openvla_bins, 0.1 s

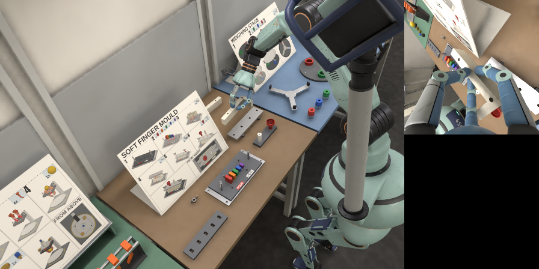R 137 -121 1416, -33 91 24, 55 -2 84, 12, tips 0 -11 145, 14 7 146, -14 8 146. Base. Camera 1146, -12 -67 -73

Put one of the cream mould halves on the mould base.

125 142 116 127 126 129 1 128 128 128 128 128 128 129 129 127 128 128 128
